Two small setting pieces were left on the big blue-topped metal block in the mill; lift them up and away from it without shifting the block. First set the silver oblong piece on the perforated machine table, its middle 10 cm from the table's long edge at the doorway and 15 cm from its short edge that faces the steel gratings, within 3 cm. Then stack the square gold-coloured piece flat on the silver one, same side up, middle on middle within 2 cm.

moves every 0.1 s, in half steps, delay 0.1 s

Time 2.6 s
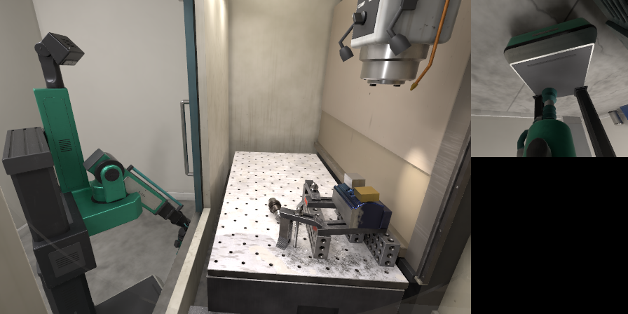C520 R415762535470592474565500424040e418698538

hold
R499490502501502498500
R496476507502504493500
R497456518503508489500
R499438532505516482500
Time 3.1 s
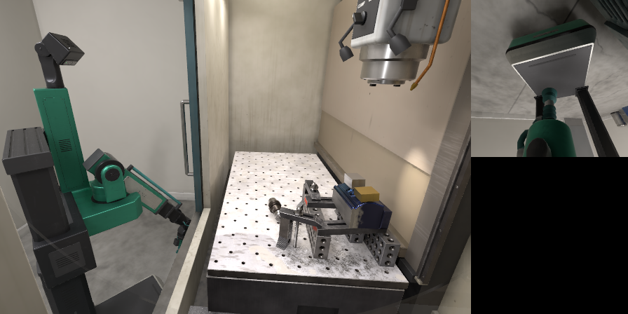C520 R415759537473593476564498423040e417696538

R501430546508522477500
R504428560509524476500
R507432571512526478500
R509436577514528479500
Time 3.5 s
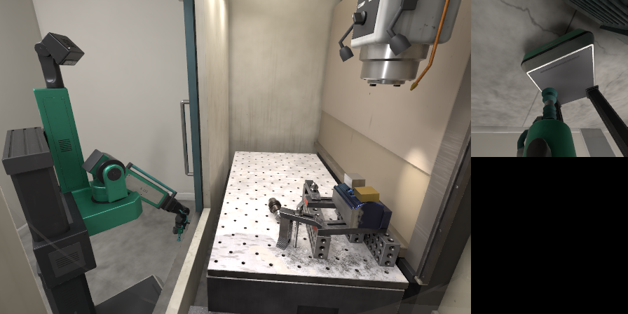C520 R415743548486598485549494413040e411680542

R507438579515528481500
R506440582518528482500
R507438586520528483500
R508438588523528485500
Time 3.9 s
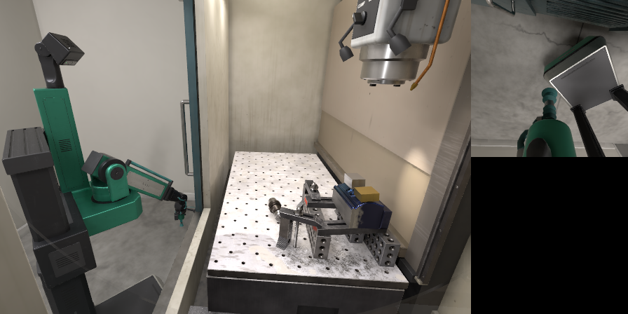C520 R417730566499600498529499404040e407667550

R505438586524526489500
R505436584526524490500
R507432586526522490500
R507430584527522492500
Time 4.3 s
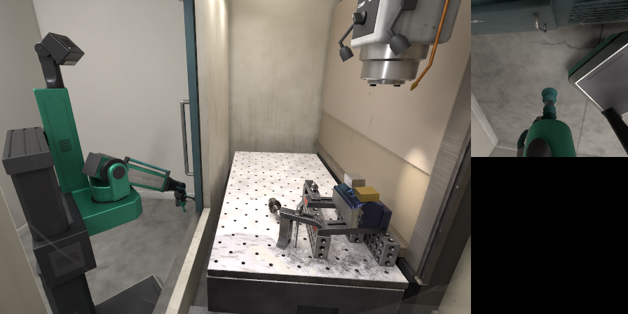C520 R418715585509598515510515402040e403656559

R506428580529520493500
R505424578530518495500
R506424574530516495500
R508422573530514495500
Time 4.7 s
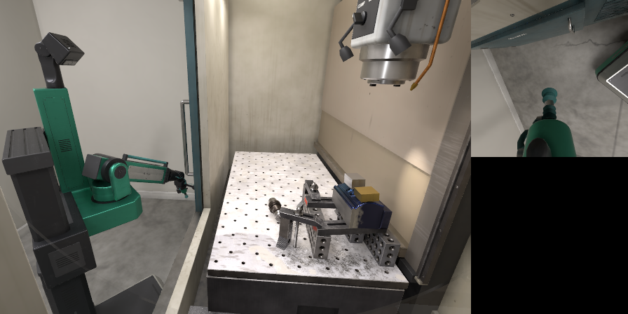C520 R419699603517593534497535406040e401644566

R509418570530514497500
R508416567532512496500
R507414563532510496500
R505412559530508497500
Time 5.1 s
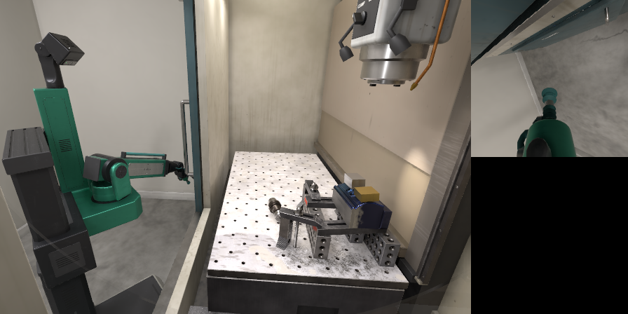C520 R421680618524582552489556418040e400634571

R507410556530508497500
R506406555532506495500
R505404551534506494500
R506400546534504494500
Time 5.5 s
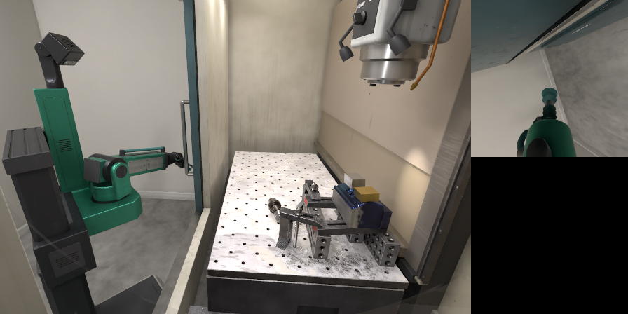C520 R422660631530567568487573433040e399623575

R507400542532504495500
R505398538532502495500
R504396534534502494500
R505394530533502492500
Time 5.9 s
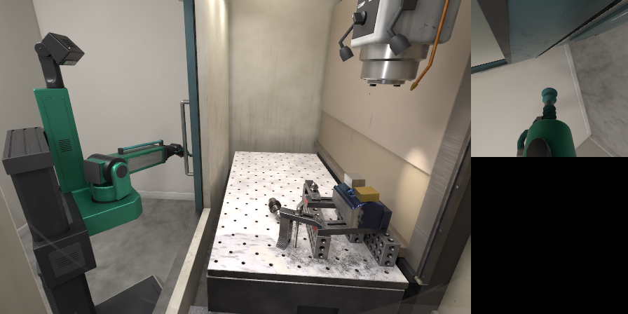C520 R424637640534548581488588453040e398613577

R503396524533500492500
R502392520533500492500
R502392514533500490500
R503390511533500490500
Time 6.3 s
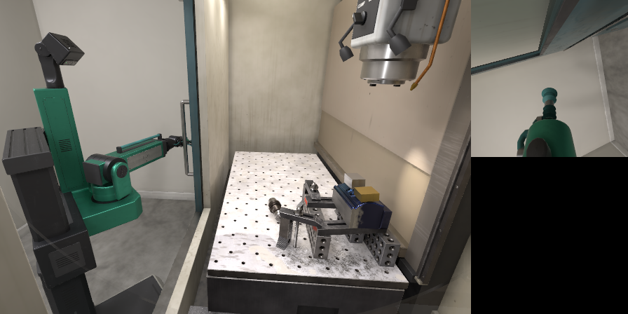C520 R424613645537525590493597476040e397603578

R502394506531500491500
R501392502532500488500
R501392496532500488500
R500390492532502488500
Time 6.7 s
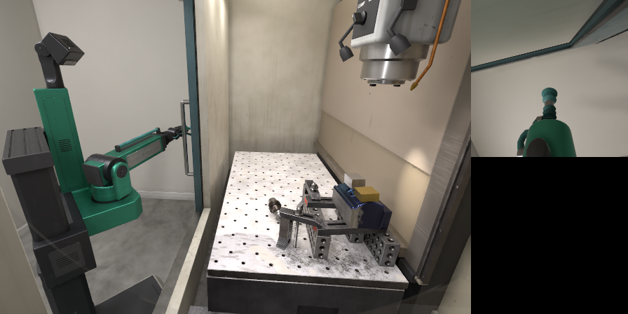C520 R425589646537500593501600500040e397593578

R498394486532502488500
R499392482532502488500
R499394475532502488500
R498396471531500486500
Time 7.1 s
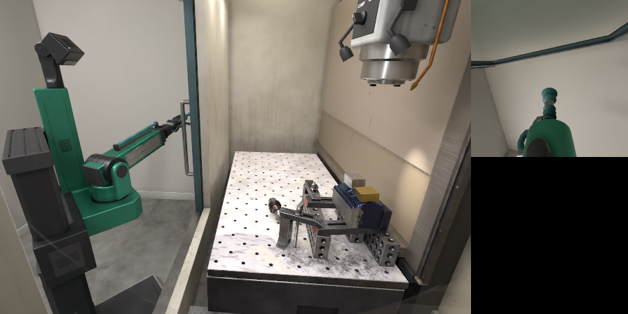C520 R424566642538475589509597523040e397583577

R496396468529500487500
R497400463529502487500
R497400457531504486500
R496402453531504486500
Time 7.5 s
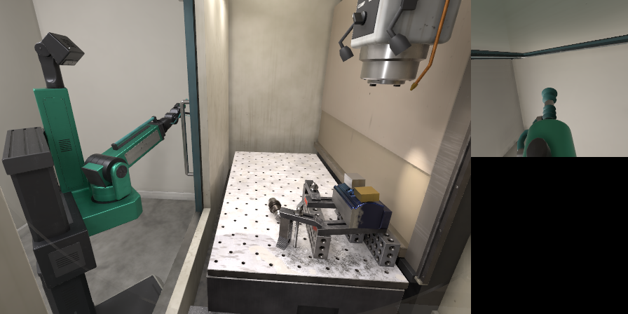C520 R423543635535452581519588544040e397574574

R495402449529502487500
R494406447529502487500
R495408441531504486500
R494414439529504487500
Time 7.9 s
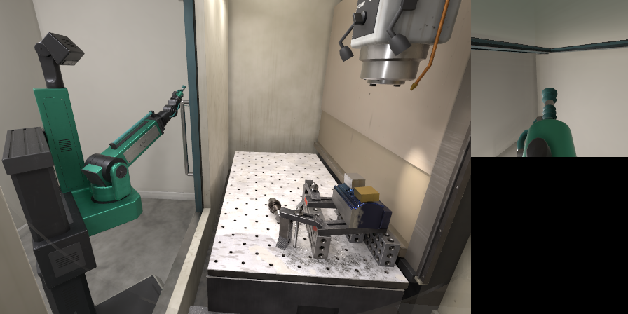C520 R422521623531433567528574561040e398564570

R492414433529504487500
R491418430529506485500
R489422428529506485500
R487422424531506484500
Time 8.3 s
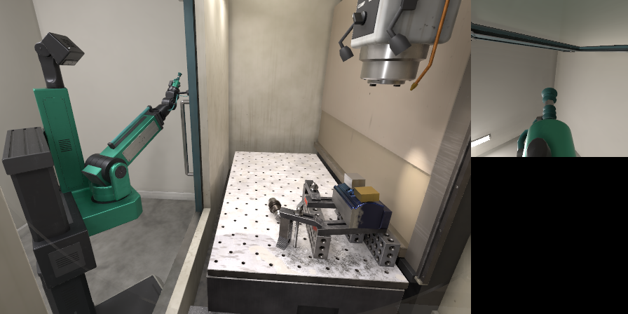C520 R420503608525417550537556574040e399556565

R488424418531506484500
R488432418529506485500
R486434414529506485500
R486438412529508485500
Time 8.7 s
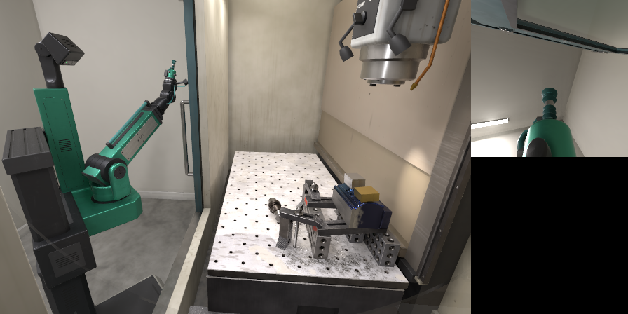C520 R417487590516406529546533582040e399547559

R483442411528508483500
R483448409528508483500
R482452407528510483500
R481454403528512481500
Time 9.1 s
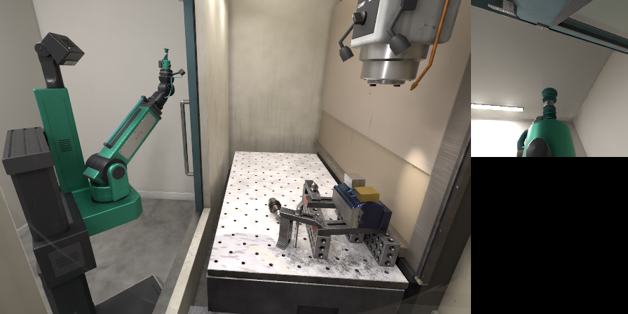C520 R414474570505400508554509584040e401539551

R482460401526514482500
R484466398526518482500
R488474405524520482500
R497482413522520483500
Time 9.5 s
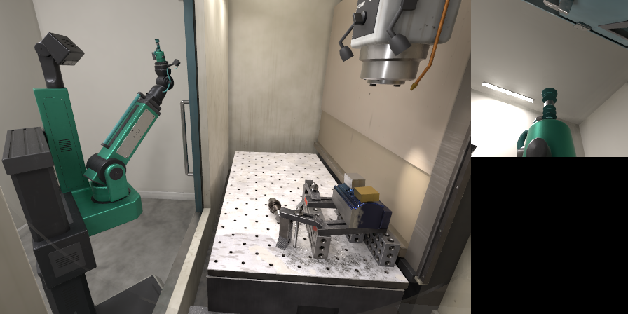C520 R410466548491401489563486576040e403532541

R503490434515518487500
R507498456508514491500
R508500477505508496500
hold
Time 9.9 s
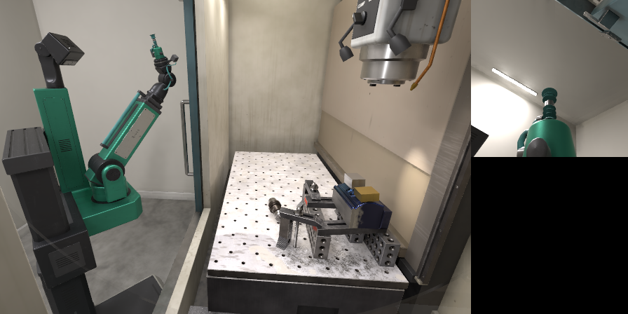C520 R411464535480404482570473566040e408529533

R500500500
R500500500500500500500
hold
R506500494500504500500
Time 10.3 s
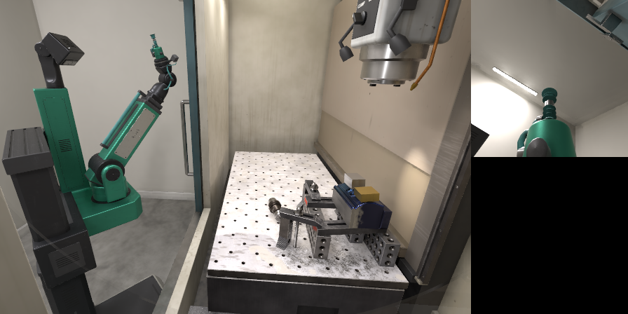C520 R411464535480404481571473565040e408529532

R514500485500508500500
R523500472500514500500
R528500462500520500500
R531500457500522500500
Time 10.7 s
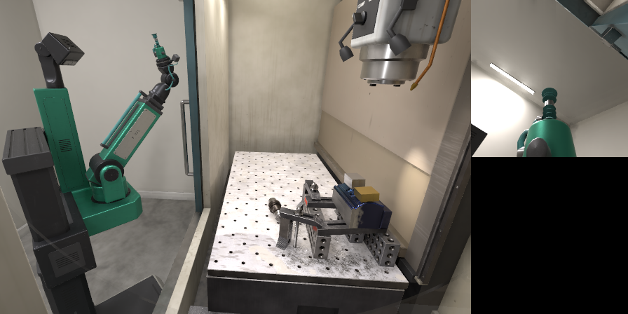C520 R415464530478404483576472559040e411529529

R530500455500522500500
R530500453501522502500
R528500454501524502500
R526498454501522502500
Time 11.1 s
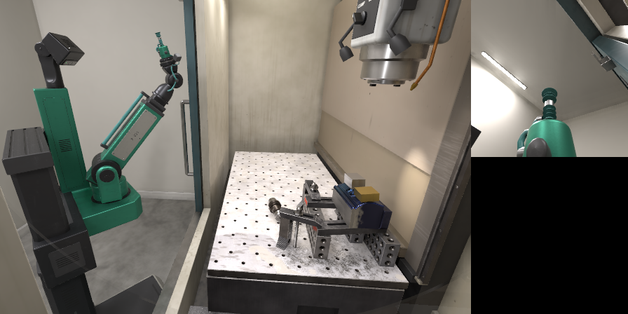C520 R421464520476404488585473545040e417529520

R525498453501522502500
R525498446501524502500
R528498441499526504500
R538500438499528511500
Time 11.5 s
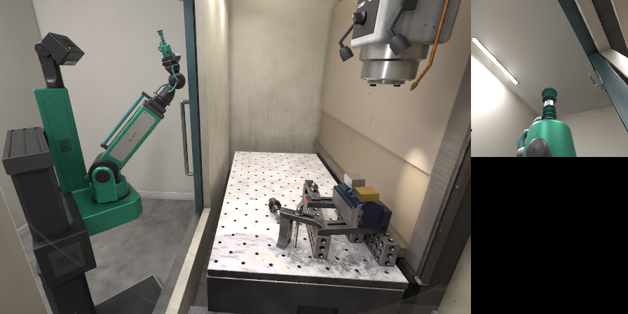C520 R427463509475403493592474529040e422528509

R549500435497530518500
R559504438496526522500
R570508447498522528500
R579514457500518534500
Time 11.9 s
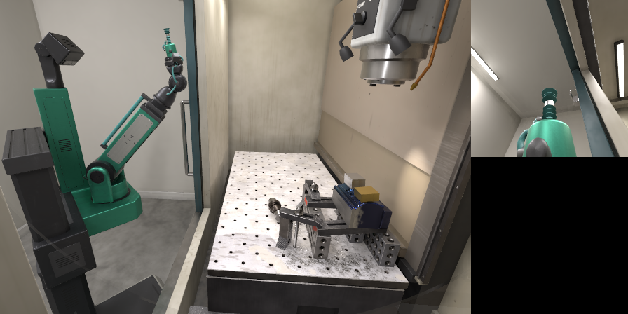C520 R438464495488401499599488510040e426530495

R581520463500514535500
R584524466500510535500
R585528470501508537500
R588534473501508537500
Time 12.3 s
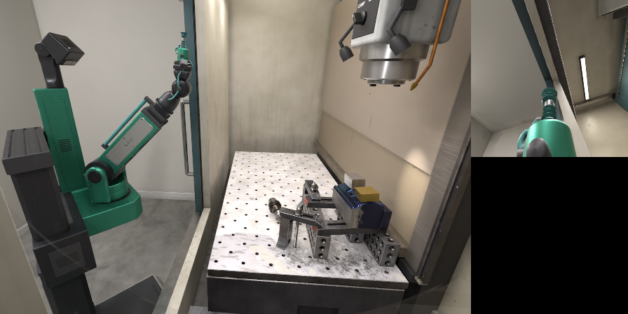C520 R457469487514401500599514499040e431533488

R587538476501506537500
R587542476502506539500
R585544478503504539500
R584548481503504539500
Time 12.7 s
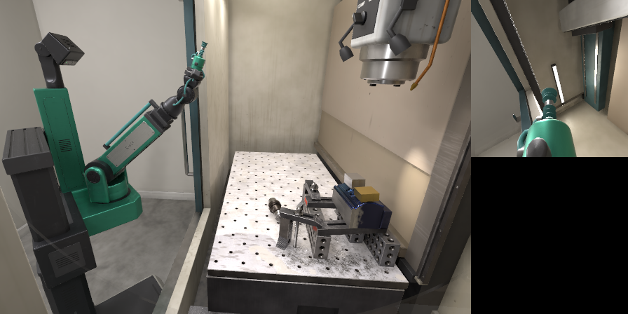C520 R476477481541409498591541495040e436537484

R583554483503504539500
R581556484503502537500
R579560486503502539500
R578562489503502539500
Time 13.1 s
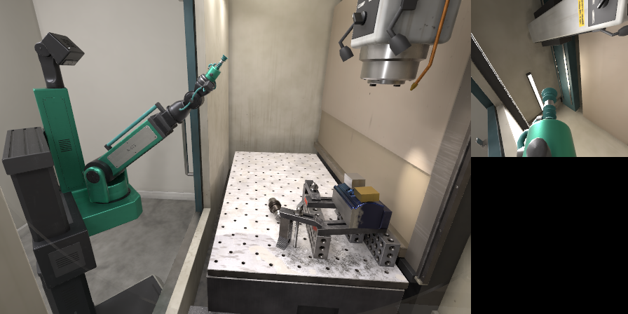C520 R494489477565424495575565494040e442540482

R572564490503500537500
R570566491503500537500
R570570491503500539500
R569572492503500539500
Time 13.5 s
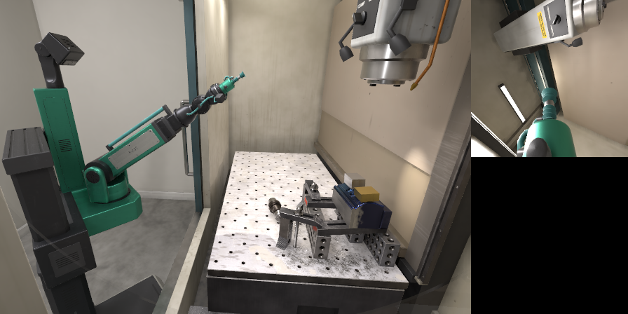C520 R510504475584445493554584496040e448543481

R565574493503500539500
R561572494503500539500
R560574496503500539500
R556574498503500537500
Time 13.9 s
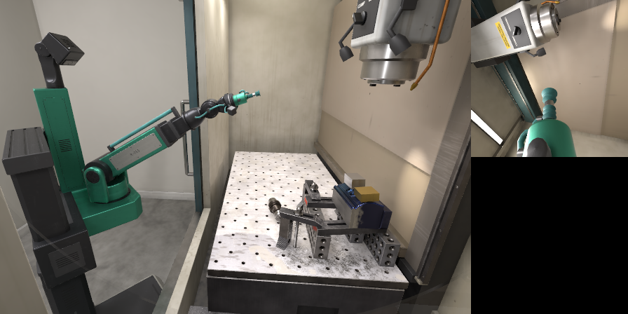C520 R525520474596472492528596498040e456546480

R554576498503500539500
R551574497503502539500
R549572497503502539500
R546572499503500539500
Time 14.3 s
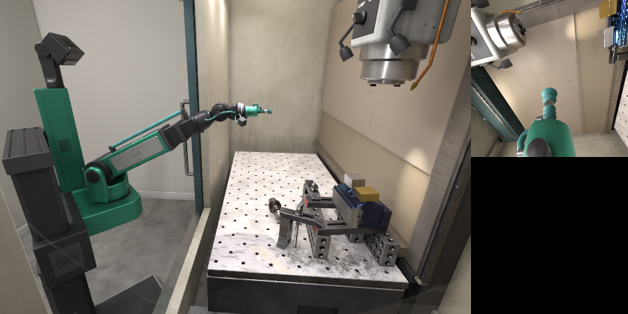C520 R536537473600500491500600500040e465548480

R546570499503500539500
R544566499503500539500
R542566500502500539500
R539562498501500537500
